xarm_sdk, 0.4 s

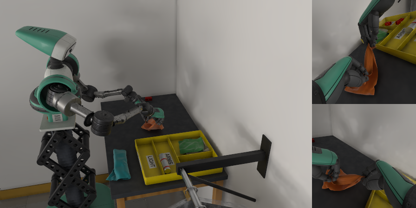R 546 -76 125, -1 36 -93, 96 27 10, 0, tips 16 49 122, 22 59 127, 5 43 124, -13 47 122, -28 49 109. L 499 23 83, 5 -16 -99, -94 33 -10, 0, tips 15 -41 125, 21 -54 126, 3 -49 126, -13 -47 121, -28 -49 109. Base. Camera 246 -1619 1069, 17 87 -47, 98 -20 -3
right.set_servo_cartesian([546.0, -76.3, 124.6, 174.1, -20.5, 107.8])
right.set_gripper_position(0)
right.move_thumb(15.7, 49.3, 122.3)
right.move_index(21.9, 58.5, 126.6)
right.move_middle(4.8, 43.3, 123.8)
right.move_ring(-12.6, 47.3, 122.0)
right.move_little(-28.0, 49.0, 109.3)
left.set_servo_cartesian([498.8, 23.5, 82.9, -174.3, -7.7, -110.4])
left.set_gripper_position(0)
left.move_thumb(15.3, -41.0, 124.9)
left.move_index(21.3, -54.3, 125.6)
left.move_middle(3.4, -49.3, 126.4)
left.move_ring(-12.8, -46.7, 121.3)
left.move_little(-27.8, -49.3, 108.8)
base.move(0.0, 0.0, 0.0)

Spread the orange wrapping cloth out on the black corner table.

right.set_servo_cartesian([548.1, -66.1, 155.9, 171.2, -20.1, 109.7])
right.move_thumb(15.9, 55.0, 120.1)
right.move_index(20.4, 49.1, 123.5)
right.move_middle(4.9, 42.8, 123.5)
right.move_ring(-12.6, 47.8, 122.0)
right.move_little(-27.9, 49.3, 109.3)
left.set_servo_cartesian([514.9, 45.1, 124.2, -171.2, -10.5, -111.4])
left.set_gripper_position(2)
left.move_thumb(17.5, -63.7, 115.5)
left.move_index(20.2, -42.6, 120.8)
left.move_middle(4.5, -41.6, 122.6)
left.move_ring(-12.8, -46.5, 121.2)
left.move_little(-27.7, -49.3, 108.9)
base.move(-0.1, 0.1, 0.0)
